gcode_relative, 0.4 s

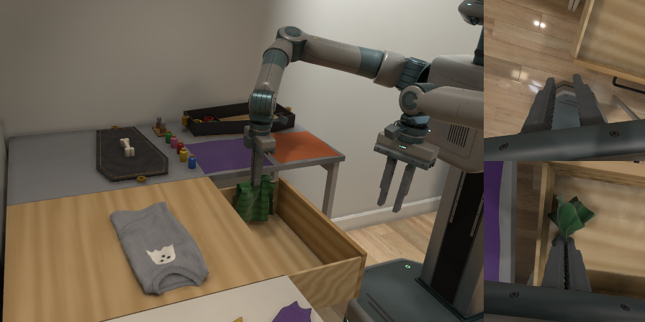R 641 -230 762, 0 -2 -100, -2 100 -2, 3. L 492 199 892, 9 0 -100, 43 -90 4, 28. Base. Camera 1217 924 1423, -38 -83 -42, -92 39 6

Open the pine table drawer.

T1 G91 G1 X-0.5 Y13.7 Z-18.1 A-3.7 B-0.1 C0.1 S0.0
